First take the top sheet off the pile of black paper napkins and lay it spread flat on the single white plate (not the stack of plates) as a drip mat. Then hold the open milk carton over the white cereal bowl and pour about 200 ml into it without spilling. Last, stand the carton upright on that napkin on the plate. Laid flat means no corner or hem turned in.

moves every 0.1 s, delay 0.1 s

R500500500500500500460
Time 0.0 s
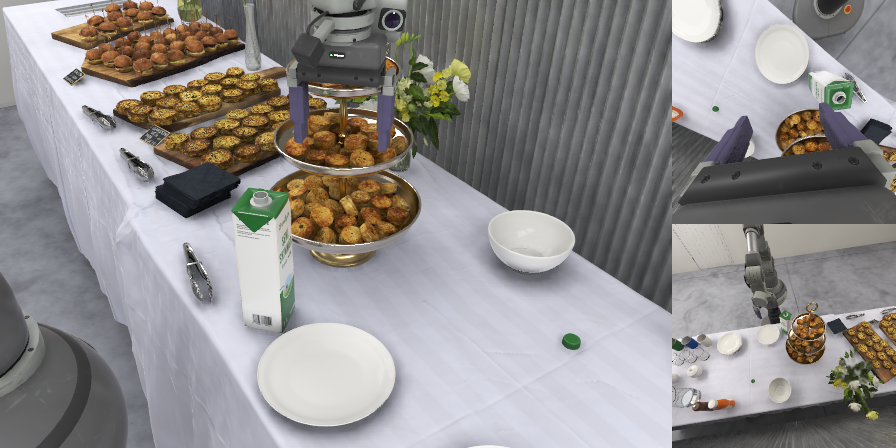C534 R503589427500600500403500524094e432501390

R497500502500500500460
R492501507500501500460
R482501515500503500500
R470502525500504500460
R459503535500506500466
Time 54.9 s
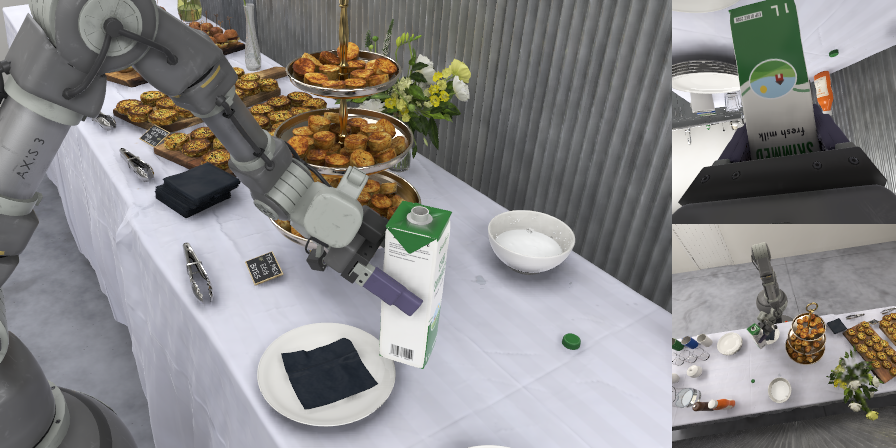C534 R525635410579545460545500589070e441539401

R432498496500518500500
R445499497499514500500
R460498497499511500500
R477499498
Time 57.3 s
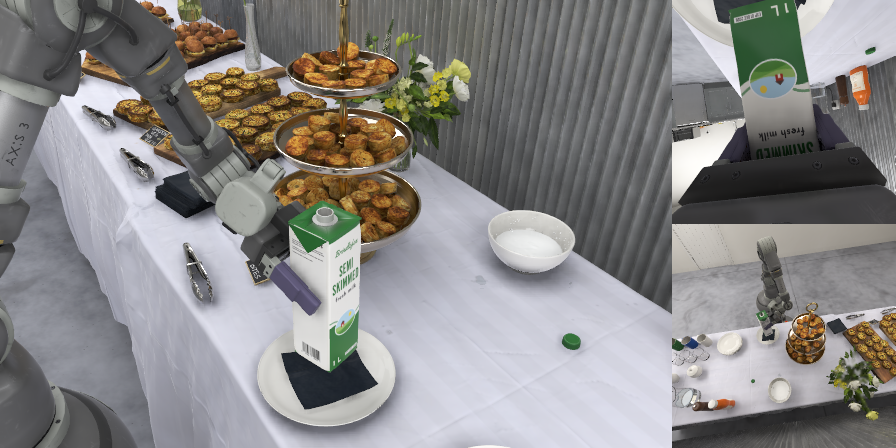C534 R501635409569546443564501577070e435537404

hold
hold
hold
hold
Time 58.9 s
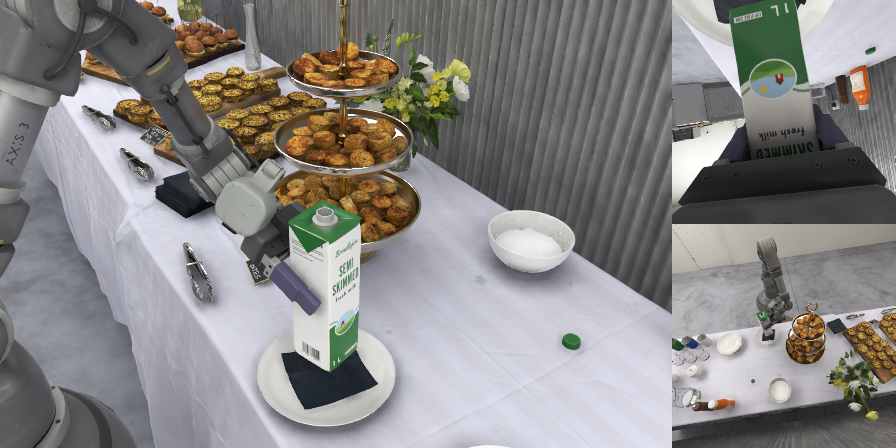C534 R501635409569546443564501577070e435537404

hold
hold
R499503500
R499509500501500500500e509505502
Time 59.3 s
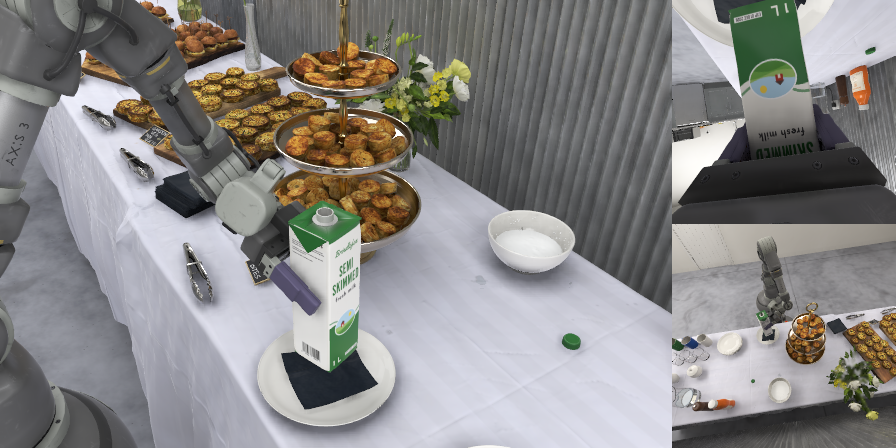C534 R501635409569546443564501577070e435537404

R500519500
R500525499
R500525499
R499520500
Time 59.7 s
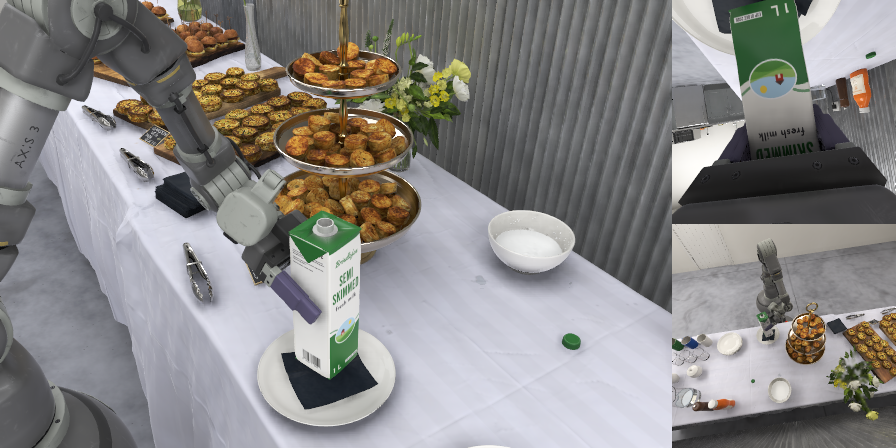C534 R501641409569546444563500577070e440541407

R499512500
R499506500
hold
hold
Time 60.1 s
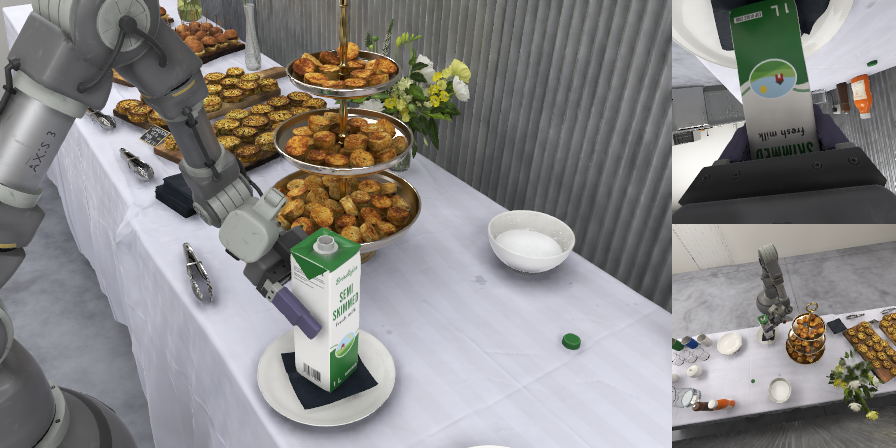C534 R501645409569546444564500577070e442543409

hold
hold
hold
hold
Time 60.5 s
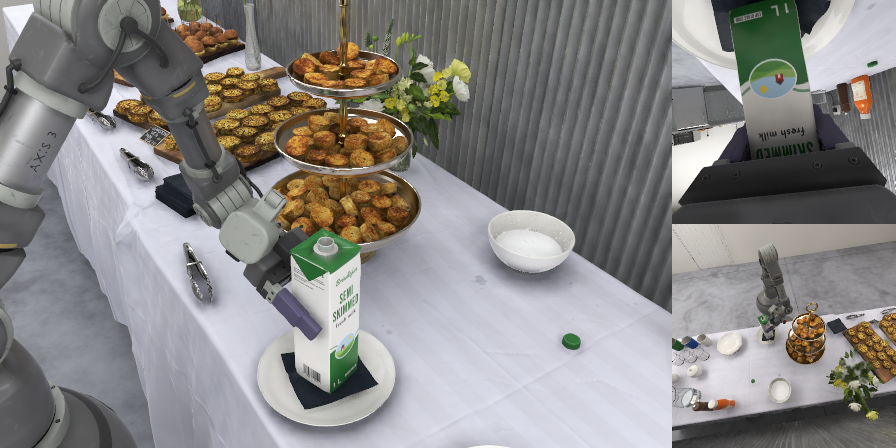C534 R501646409568546444564500577070e442543409

R500499500
hold
hold
hold
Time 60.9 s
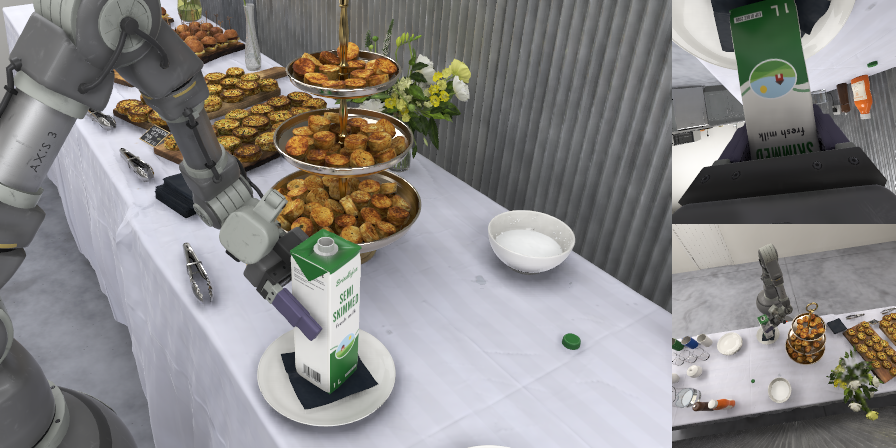C534 R501646409568546444564500577070e442543409

hold
hold
R499500500
R499501500
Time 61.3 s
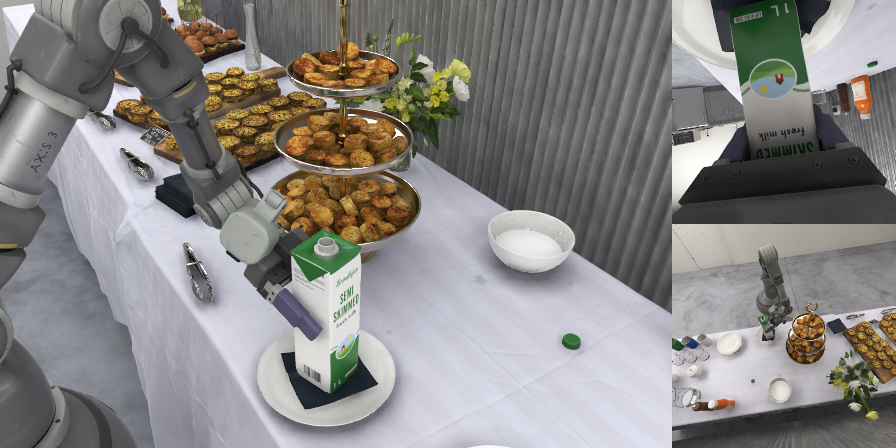C534 R501646409568546444564500577070e442543409

R499503500
R500504500
R500506500
R500498500
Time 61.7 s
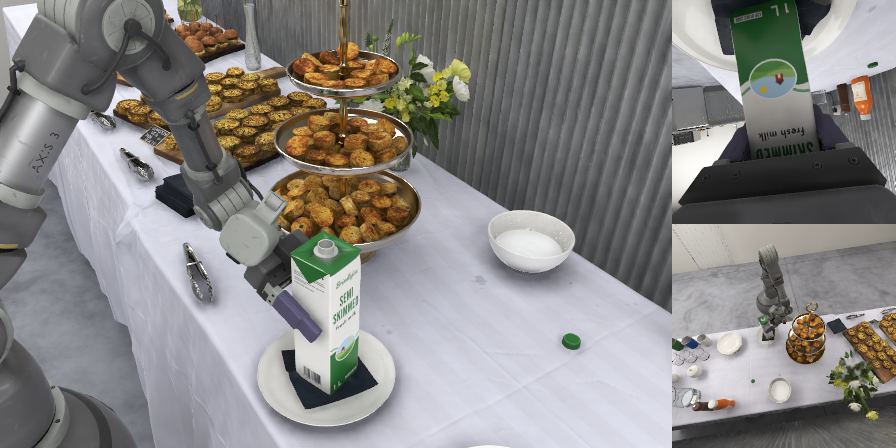C534 R501647409569546444564500577070e443544410

hold
hold
hold
hold
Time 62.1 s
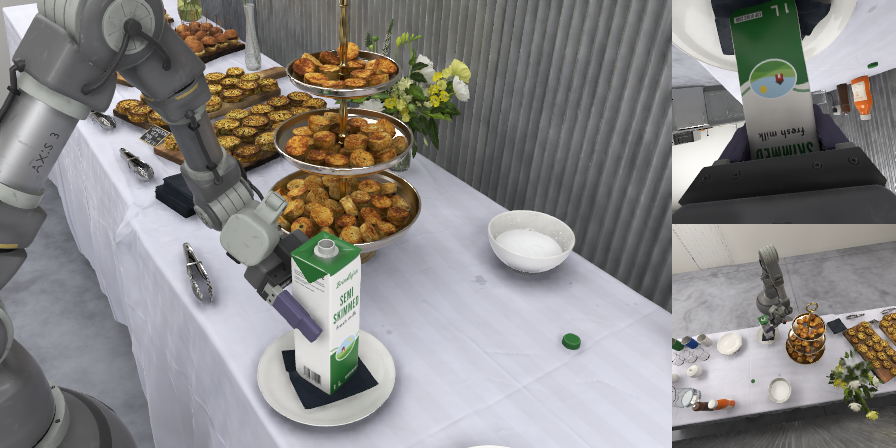C534 R501647409568546444564500577070e443543409

R499499500
hold
hold
R500500500500500500524
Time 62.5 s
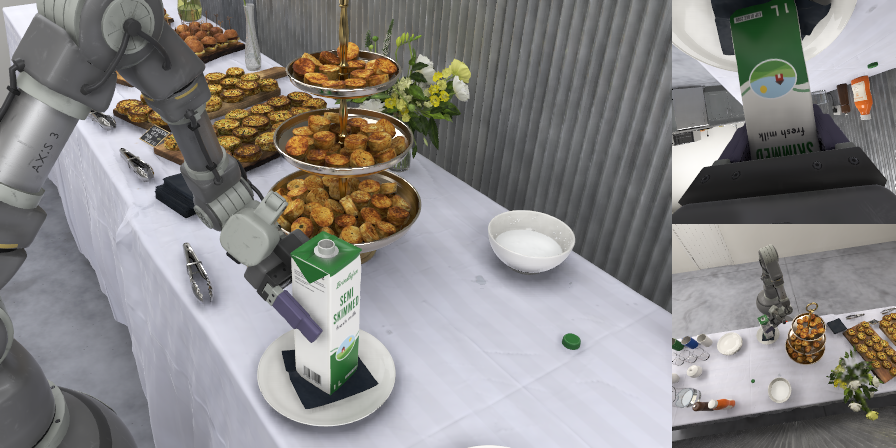C534 R501647409569546444564500577070e443543410

hold
hold
hold
hold
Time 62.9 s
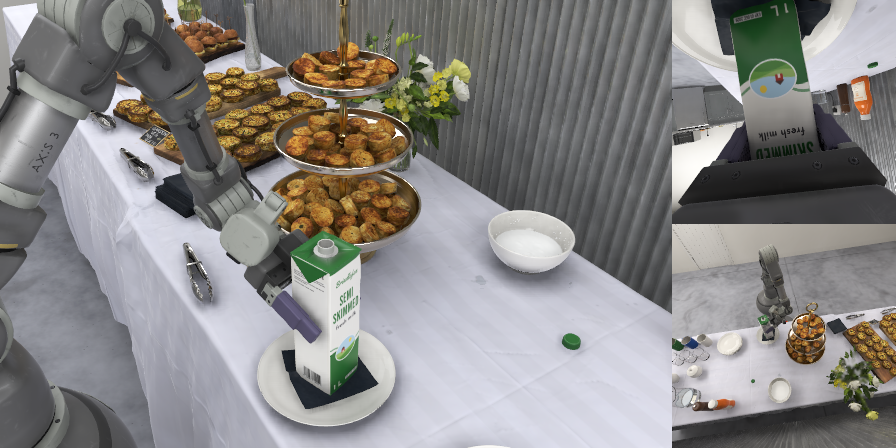C534 R501647409568546444564500577094e443543410

hold
R499499500
R497497502
R493495506
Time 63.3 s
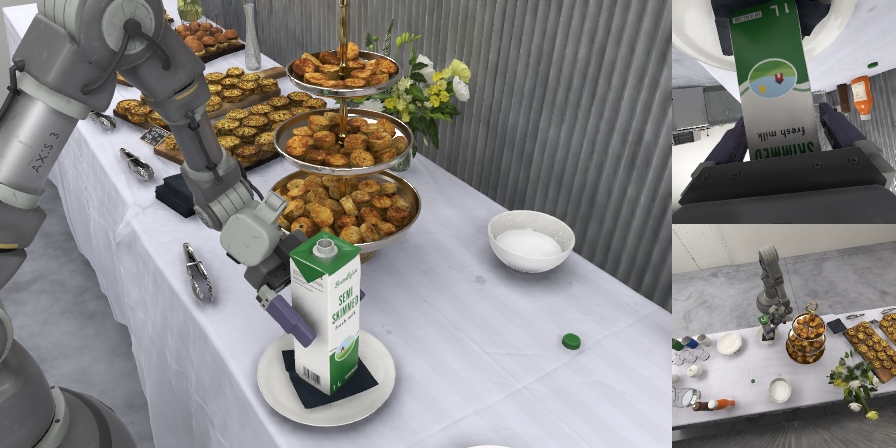C534 R501647409568546444564500577094e442543410

R484489513
R475483520
R467475527
R463468530
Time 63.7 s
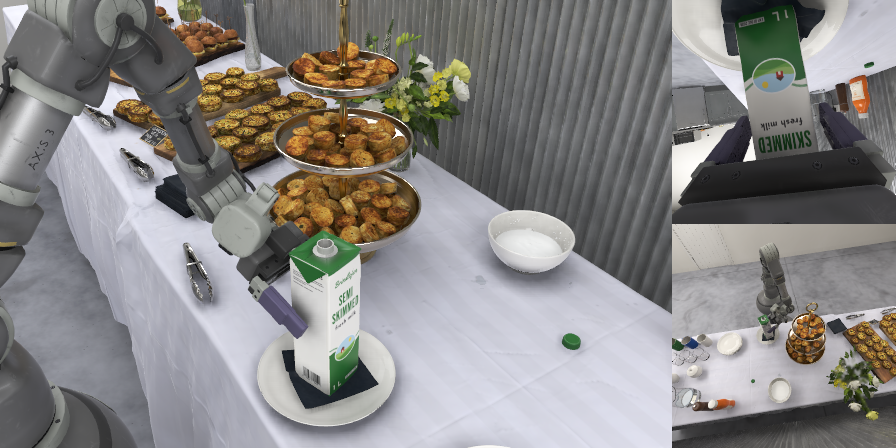C534 R496643413569546444563500577094e438541410

R467461527
R472458522
R481462515
R489470509
